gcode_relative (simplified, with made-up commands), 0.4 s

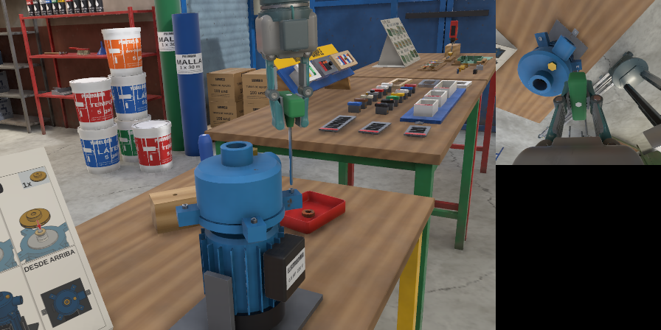R 766 113 312, -3 0 -100, -75 -66 2, 20. Base. Camera 490 680 451, 50 -81 -31, -86 -51 -5

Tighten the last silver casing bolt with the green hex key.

G91 G1 X-0.1 Y0.0 Z-5.6 A-0.1 B0.1 C34.1 S11.8
